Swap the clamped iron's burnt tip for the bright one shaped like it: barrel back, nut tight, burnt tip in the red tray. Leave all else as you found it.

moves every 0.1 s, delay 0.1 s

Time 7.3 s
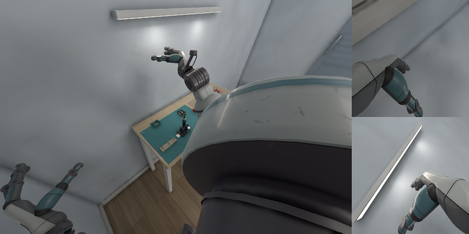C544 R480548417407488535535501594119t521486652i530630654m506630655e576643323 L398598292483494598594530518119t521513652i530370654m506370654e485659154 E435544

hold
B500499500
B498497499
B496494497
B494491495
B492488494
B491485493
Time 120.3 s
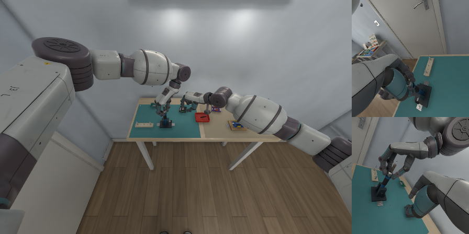C549 R516635391474594522428466560011t521536653i523580655m509554593e635594290 L481632383500600500569500572016t519462652i534428654m509422655e421541337 E500549

L500500500500497500500t500501500i500499500m500499500
L500500500500494500500t500503500i499497500m500497500
L500500500500486500500t501507500i500489499m500492499
L500500500500476500500i500486499e496506499
L500500500500463500500t502503501i500490500m500497500
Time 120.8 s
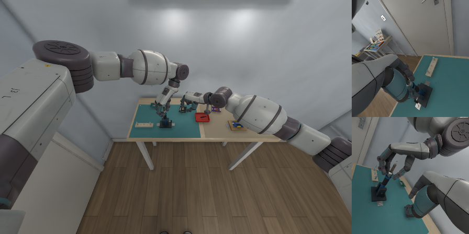C549 R516635391474594522428466560011t521536653i523580655m509554593e634594290 L481632383500600500552500586031t519468653i534418654m509415654e420543336 E500549

L500500500500451501500i500497501e479511494
L499501499500445500500
L499500500500445500500t501500500e461507488
L498499500500445499500
L499499499500444499500e448500479
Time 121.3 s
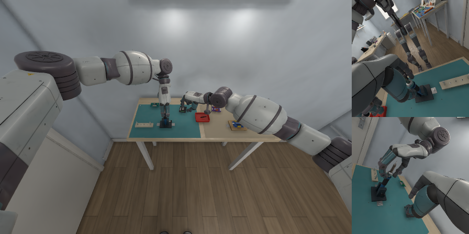C549 R516634391474594522428466560011t521536653i523580655m509554593e635594290 L481632383499600500458499591033t521468653i534415655m509415654e403547331 E500549

L499499499500444499500
L500498500501445499500e448492474
L500500499501448499500
L500499499501451499500e461481476
L500499499501458498500
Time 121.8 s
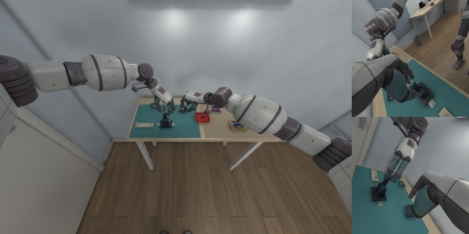C549 R516635391474594522428466560011t521536653i523580655m509554593e635594290 L481632383498600499401498513033t521469653i534415655m509415654e379541319 E500549

L501499499501465498500e482474487
L501501499501469499500
L501500499501472500500e503459498
L500499499501479500500
L500499499501485499500
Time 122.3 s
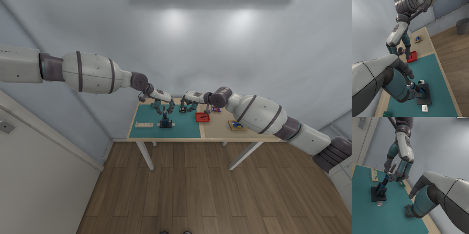C549 R516634391474594522428466560011t521536653i523580655m509554593e634594290 L481632383499600500409499459033t521469653i534415655m509415654e377523315 E500549

L500501499500488500500e515469504
L500500500500489500500
L500500501500488500500
L500500500500488501500e527466506
L500499499500489501500
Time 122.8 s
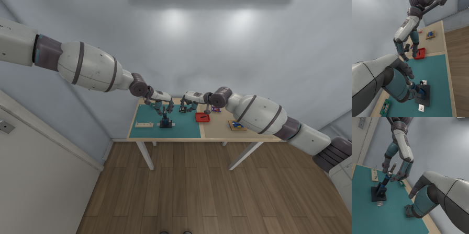C549 R516635391474594522428466560011t521536653i523580655m509554593e634594290 L480632383500600500420500440033t521469653i534415655m509415654e387506318 E500549

L500500498500489500500e496504499
L499500500500487500500
L499500501500481501500e468541492
L499499502501473501500
L499499502501468500500
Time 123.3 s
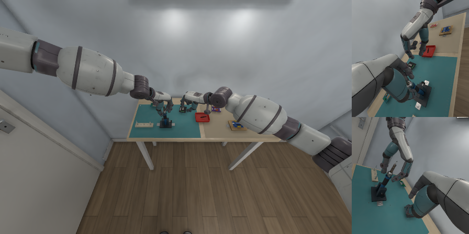C549 R516635391474594522427466560011t521536653i523580655m509554593e635594290 L481632382499600499444499417033t521469653i534415655m509415654e378519315 E500549

L501498502501464500500e499525504
L501500500501457501500e515517513
L501500500501451501500e528513520
L501501500500447501500
L501500500500445502500e546513527
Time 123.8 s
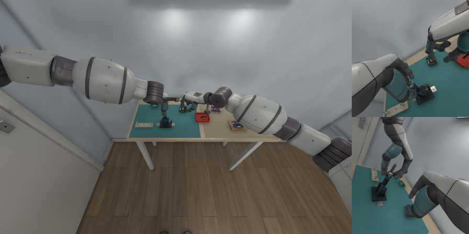C549 R516635391474594522427466560011t521536653i523580655m509554593e634594290 L480631383502600500514500401033t521469653i534415655m509415654e382528320 E500549

L500501500499445503500e549512526
L501501500499445503500e552510524
L501502499499445502500e549511520
L501501499499445502500
L501501499498445502500e540510513
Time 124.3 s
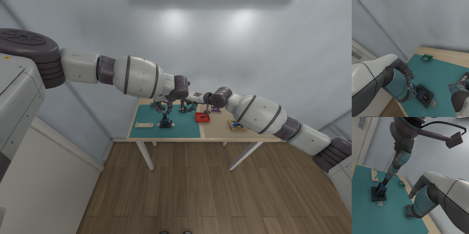C549 R516635392474594522428466560011t521536653i523580655m509554593e634594290 L480632384501600502596499472033t521469653i534415655m509415654e408538333 E500549

L501502498498452502500e537496511
L502499499499472502500
hold
hold
hold
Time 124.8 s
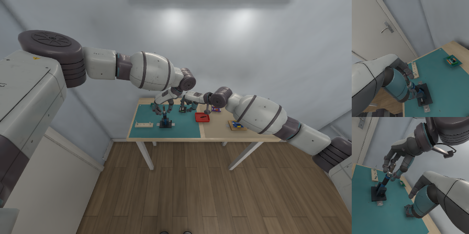C549 R516634391474594522428466560011t521536653i523580655m509554593e634594290 L481631383499600501599500517033t521469653i534415655m509415654e418537336 E500549

L500500500
Lt500499500i500501500
Lt500496500i500504500m500504500
Lt500495500i500505500m500505500
Lt500495500i500505500m500505500
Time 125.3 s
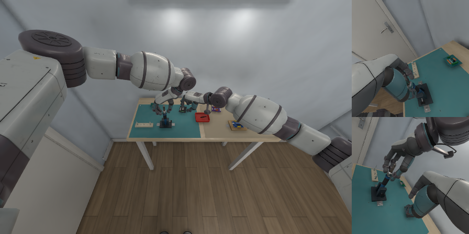C549 R516635391474594522428466560011t521536653i523580655m509554593e634594290 L481631383499600500599500516027t521465653i534418655m509418654e418537336 E500549

Lt500495500i500505500m500505500
Lt500496500i500505500m500505500
Lt500501500i500506500m500505500
Li500506500m499500500
Li500506500
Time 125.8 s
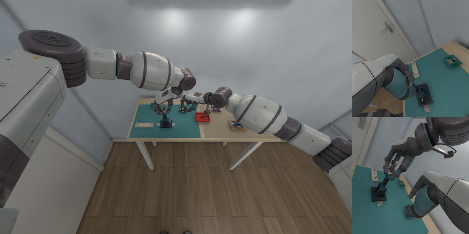C549 R516635391474594522428466560011t521536653i523580655m509554593e634594290 L481631383499600500599500516018t521463654i534426655m509423655e418536336 E500549

Li500506500m500499500
hold
Lt500495499i499502499m500502499
Lt500492498i499502498m500503498
L500500500500516499500m500503499e495490498
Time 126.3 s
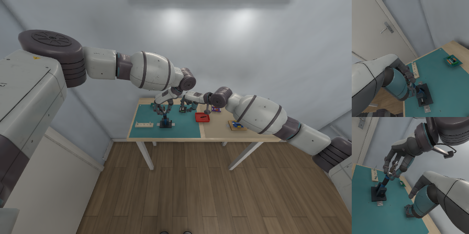C549 R516635391474594522428466560011t521536653i523580655m509554593e635594290 L481631383500600500599500516015t521462653i534430655m509423654e418537336 E500549

L500500500500538499500i499503498
L500499499500550499500t501493499i499504499m500503500e477476492
L500501498500553499500t500491498m500504498
L499500499500554499500t499490497i499504499m500504498e465479486
L499500499500554499500t499489497i499505498m500505498
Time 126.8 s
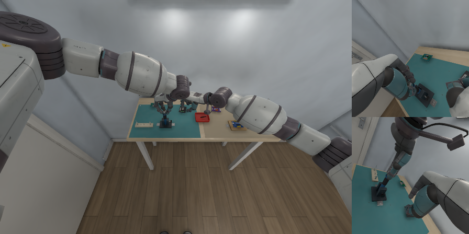C549 R516635391474594522428466560011t521536653i523580655m509554593e634594290 L481632383500600500576500435013t523461653i534432654m509425654e406526331 E500549

L498500499500553499500t499488496e455483479
L498500499500553498500t498488497e455487477
L498500499500554498500i499503499e455489475
L497500499500554498500e459490475
L497500500500550498500e472486480
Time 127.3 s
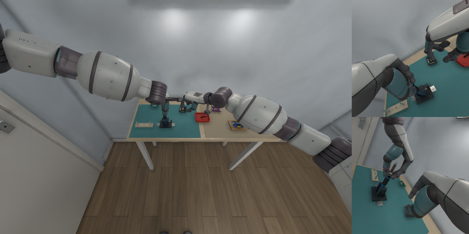C549 R516634391474594522428466560011t521536653i523580655m509554593e635594290 L481631383498600499486499401012t523461653i534432654m509424654e385518320 E500549

L497501501500546498500e488478487
L498501501499540498500
L498501502499526498500e515470501
L498501503500514498500
L498501503500509499500t496489497
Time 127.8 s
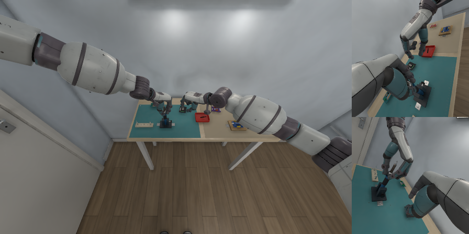C549 R516635392474594522428466560011t521536653i523580655m509554593e634594290 L481632383500600500432500427012t523461653i534431654m509424654e387506318 E500549

L498501502499509500500e521479504
L498501502499509500500e514488503
L498501503500508500500e503499501
L498501503500508500500e496506500
L499501503500509500500e487517499
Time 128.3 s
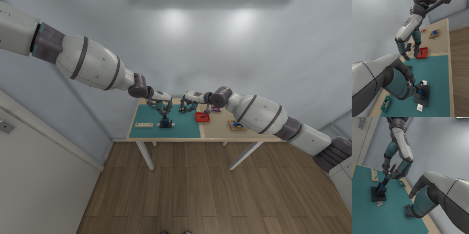C549 R516634391474594522428466560011t521536653i523580655m509554593e634594290 L481631382500600500420500439012t522460653i534432654m509424654e391502319 E500549

L499501504500509500500
L499501504500509500500
L499500504500509499500
L499501504500514499500
L499500504500520499500
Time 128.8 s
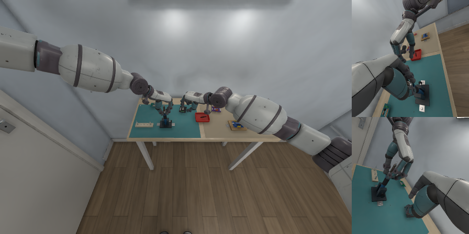C549 R516634391474594522428466560011t521536653i523580655m509554593e634594290 L481632382499600500410499457012t523461653i534432654m509425654e378520316 E500549

L498500504500524499500e486547497
L499500504500525499500t496488496i499503499e496538501
L500500505500529499500e505535506
L499500505499537499500e515533512
L500500505499543499500e527527518
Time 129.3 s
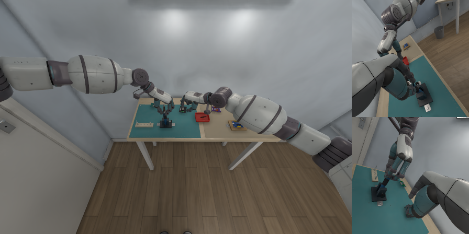C549 R516634391474594522427466560011t521536653i523580655m509554593e635594290 L480632382500600500400500510013t523460653i534431654m509424654e377540318 E500549

L501500505500548500500e537520523
L501500505500552500500e547514527
L502500505499554500500t500489497i498506498e553509527
L502500505499554500500e555503525
L503500504500553501500e554499522
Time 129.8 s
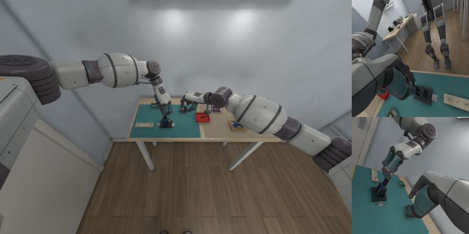C549 R516634391474594522427466560011t521536653i523580655m509554593e635594290 L480632383501600500451500587012t524459653i534429655m509423655e400547330 E500549

L503500503500553501500e550495518
L503500502500554501500t498491497i499507497
L503500501500554501500t497490497i499509497m499508497e536490511
L503500501500554501500
L503500500500550501500e520484505
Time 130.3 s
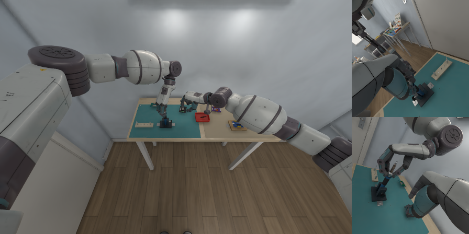C549 R516635391474594522427466560011t521536653i523580655m509554593e635594290 L480632383501600500547500588011t523459653i534431654m509423654e418543336 E500549

L502500500500532501500i498505499
hold
hold
hold
Lt499492497i499504498m500506498
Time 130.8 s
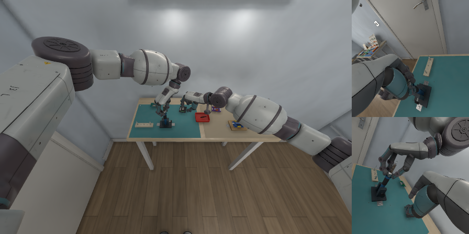C549 R516634391474594522428466560011t521536653i523580655m509554593e635594290 L480632383500600500570500572012t523460653i534432654m509423654e421540337 E500549

Lt500497499i500501499m500502499
L502500499500499500500t501500500i500499500m500499500
L502500499500498500500t500501500
L501500499500497500500i500499500m500499500
L501500499500494500500t499501500m500499500
L501500499500487500500t499503500i500497500m500497500
L501500499500478500500t499507500i500491500m500493500e496507499
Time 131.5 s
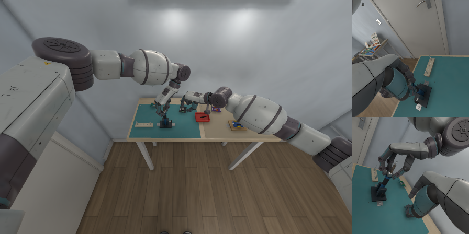C549 R516634391474594522428466560011t521536653i523580655m509554593e635594290 L480631383500600500564500577016t523461653i534429655m509421655e421541336 E500549

L501501499500463500500t499508500i499484499m500492499
L500500500500451500500t499505500i499485499m500496500e480512495
L498501500500446500500i500494500
L499499500500445500500m500502500e462507488
L499500500500444499500i500503500
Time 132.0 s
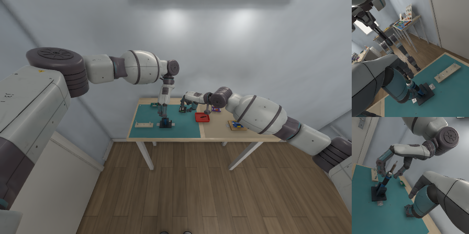C549 R516635391474594522428466560011t521536653i523580655m509554593e634594290 L481632383499600501500499600035t522469653i533413654m509414654e413546334 E500549

L499499500500444499500i500502500e449501480
L499500499500444499500
L500498499500445499500e446493473
L500500499500448498500e452488473
L500499499501450499500
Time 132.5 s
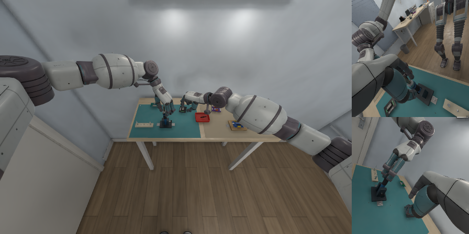C549 R516635391474594522428466560011t521536653i523580655m509554593e635594290 L481632383498600499409498542034t522469653i534415654m509415654e383544321 E500549

L500499499501457499500e470478480
L500499499501465498500
L500500500501469499500e491468492
L501501499501471500500
L501500499501478500500
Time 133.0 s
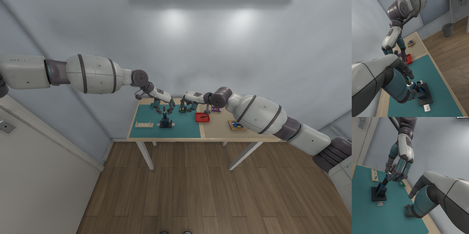C549 R516635391474594522428466560011t521536653i523580655m509554593e635594290 L481632383499600499403499477034t522469653i534415654m509415654e375532315 E500549

L501499499501485500500
L499500499500487500500e514468503
L500500500500488500500
L500500501500488500500
L500502499500489500500e526467506
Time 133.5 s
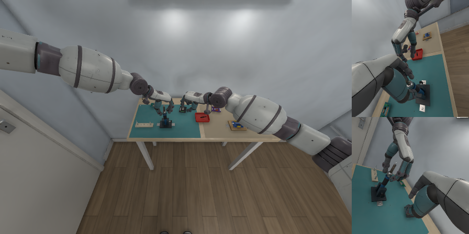C549 R516635392474594522427466560011t521536653i523580655m509554593e635594290 L481632383500600500416500445034t522469653i534415654m509415654e385511318 E500549

L500500499500489501500e515478502
L500499499500488501500e498500499
L499501500500487500500
L499497502501482500500e469541492
L499500501500474501500
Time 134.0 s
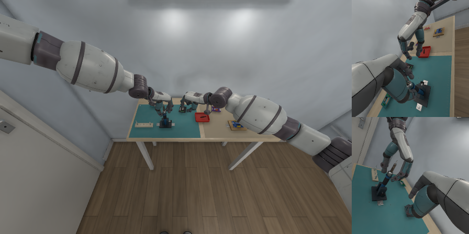C549 R516634391474594522428466560011t521536653i523580655m509554593e634594290 L481632383500600500431500427034t522469653i534415654m509415654e381514316 E500549

L499500501501469500500
L501498502501465500500e497528503
L501500501501457501500e513519512
L501500500500451501500e526514519
L501501500500448501500e537512524
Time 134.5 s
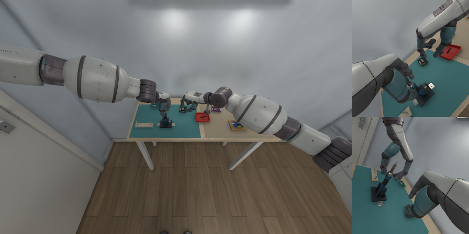C549 R516635391474594522428466560011t521536653i523580655m509554593e635594290 L480632383501600500493500400034t522469653i534415654m509415654e382528320 E500549

L500501500500446502500
L501501500500445503500e548514526
L501502499499445503500e552510525
L501501499499445503500e550510521
L501500499499445502500e543516516
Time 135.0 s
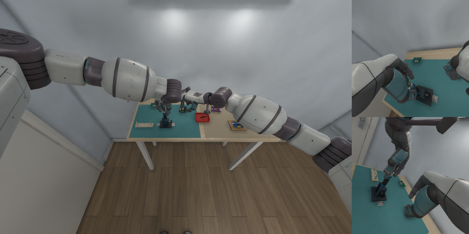C549 R516635391474594522427466560011t521536653i523580655m509554593e634594290 L480632383502600501581499442034t522469653i534415654m509415654e404535332 E500549

L501500499498445502500e540509513
L501502499498450502500e537498511
L502501499498470502500
L502499499498490501500
L500500499499498500500
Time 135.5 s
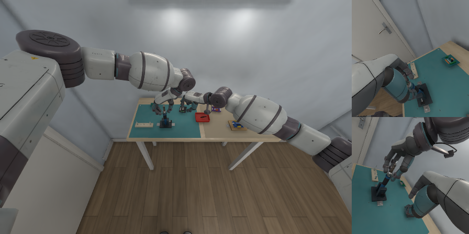C549 R516634391474594522428466560011t521536653i523580655m509554593e634593290 L480632383500600500599500516034t522469653i534415654m509415654e417537336 E500549

hold
hold
Lt499499500i500501500m500501500
L501500500t499496500i500504500m500504500
hold
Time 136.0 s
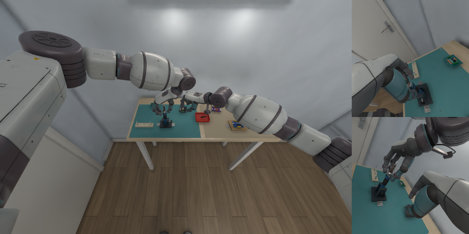C549 R516634391474594522428466560011t521536653i523580655m509554593e635594290 L480632383500600500599500517032t521469653i534416654m509416654e418537336 E500549

Lt500496500i500504500m500504500
Lt500497500i500504500m500504500
Lt500497500i500504500m500504500
Lt500497500i500504500m501504500
Lt500497500i500504500m501504500
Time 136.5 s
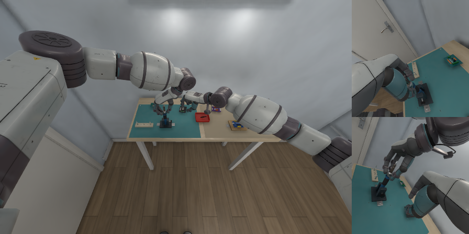C549 R516634391474594522428466560011t521536653i523580655m509554593e635594290 L481632383500600500599500517020t521463653i534423654m509423654e418537336 E500549

Lt500501500i500504500m500499500
Li500504500m500499500
Li500504500
Li500505500
Lt500499500i499500500m500501500
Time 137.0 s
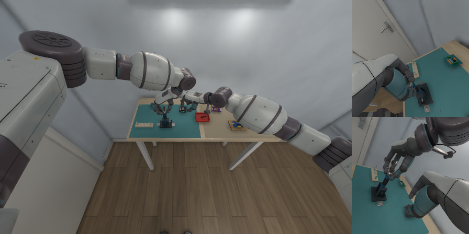C549 R516634391474594522428466560011t521536653i523580655m509554593e635594290 L481632383500600500599500517018t521464653i534428655m509423655e418537336 E500549

Lt500495499i499501499m500503499
Lt501494499
Lt501494499i500503499
L500500500500505500500t501494499m499503499
L500500500500525500500t501493498i499504498m499504498e492486497
L500500500500544499500i499503499
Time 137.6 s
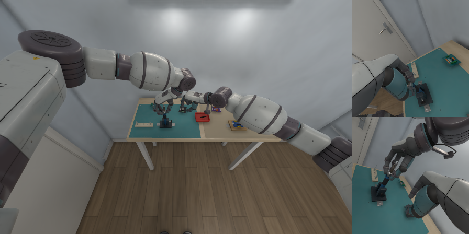C549 R516634391474594522428466560011t521536653i523580655m509554593e635594290 L481632383500600500600500509014t522461653i534429654m509424654e418537336 E500549

L500499499500552499500t500492498i499504499m500505499e475476491
L499500499500553499500t500490498e469476488
L499500499500554499500t499489497i499505498m500505498
L499500499500554498500t499488497e457482481
L499500499500553498500i499504499
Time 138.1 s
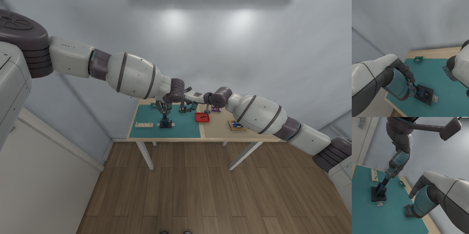C549 R516635391474594522428466560011t521536653i523580655m509554593e634594290 L481632383499600499563500422013t523462653i533430654m509425654e404526331 E500549

L498500499501553498500t498488497e455488476
L498500500500553498500
L498500500500553498500e465488477
L498500500500549498500
L498501500499545498500e497472491
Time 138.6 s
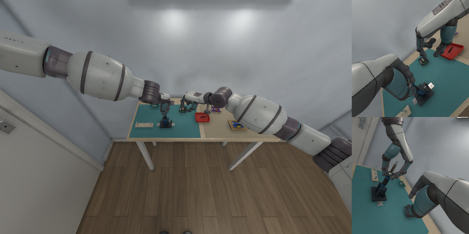C549 R516635391474594522428466560011t521536653i523580655m509554593e635594290 L481632383498600500461500408013t523461653i533430654m509424654e383516318 E500549

L498501502499534498500
L498500502499519498500
L498501502499511499500e519476503
L499501502499509499500
L498501502499508500500e516484503
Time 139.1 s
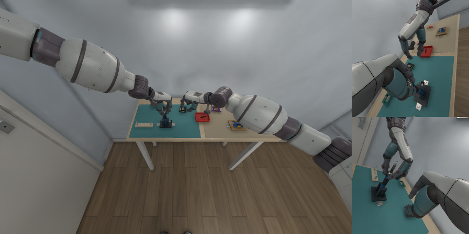C549 R516634391474594522428466560011t521536653i523580655m509554593e635594290 L481631382500600500428500431013t522461653i533430654m509424654e391501318 E500549

L498501502500508500500t497489496e505495501
L498501503500508500500e499504501
L499501503500509500500e493511500
L500501503500509499500e483521498
L500500503499509499500
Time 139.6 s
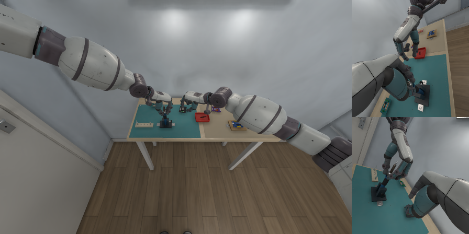C549 R516635391474594522427466560011t521536653i523580655m509554593e634594290 L481632383500600501417500444013t522461653i533430654m509425654e388505319 E500549

L499500503499509500500
L498500503500509500500
L499500503500515499500
L499500503500521499500
L498499504500524499500e489545498
